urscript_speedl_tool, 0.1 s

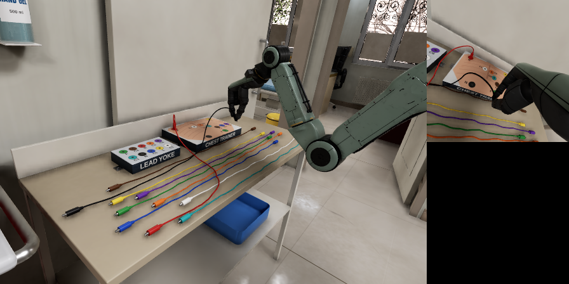R 113 284 951, -3 100 0, -59 -2 81, 0, tips 17 43 149, 22 67 151, 8 54 76, -13 52 67. Base. Camera 424, 4 40 92, 100 -9 0

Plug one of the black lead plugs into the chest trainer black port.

speedl(in_tool([0.072, 0.107, 0.020, 0.14, 0.93, -0.38]), a=5)
rq_move(255)
set_thumb([0.000, 0.000, 0.000])
set_index([0.000, 0.000, 0.000])
set_middle([0.000, 0.000, 0.000])
set_ring([0.000, 0.000, 0.000])
set_base([0.000, 0.000, 0.00])
